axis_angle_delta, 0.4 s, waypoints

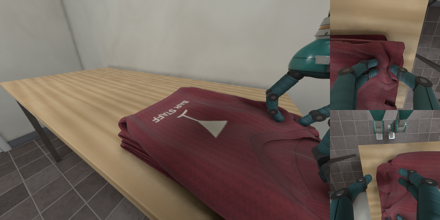R 316 -92 114, 0 7 -100, 2 100 7, 58, tips 0 -38 146, 12 37 147, -12 37 147. L 514 -75 83, -2 1 -100, -1 -100 -1, 26, tips 0 21 143, 12 -23 145, -12 -22 145. Base. Head 32 29. Camera 183 48 220, 75 46 -48, 52 -85 0

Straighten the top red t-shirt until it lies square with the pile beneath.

right position: 0.0 0.0 0.0; gripper: 5.8; thumb: 0.0 0.0 0.0; index: 0.0 0.0 0.0; middle: 0.0 -0.1 0.0
left position: 0.0 0.5 0.0; rotation: -0.86 -0.51 0.06 0.6; gripper: 0.0; thumb: 0.0 -1.3 -0.3; index: 0.0 1.4 -0.2; middle: 0.0 1.4 -0.2
base: 0.0 0.0 0.0
head: -0.1 0.0
